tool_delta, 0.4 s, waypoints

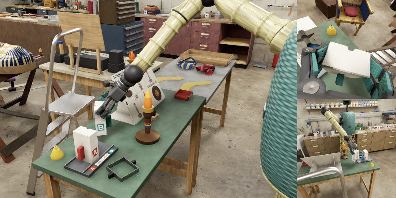R -219 551 1102, -67 74 -6, -15 -5 99, 88. Camera 733, 0 41 91, 100 -1 0

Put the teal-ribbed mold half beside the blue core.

R503458501537503457487
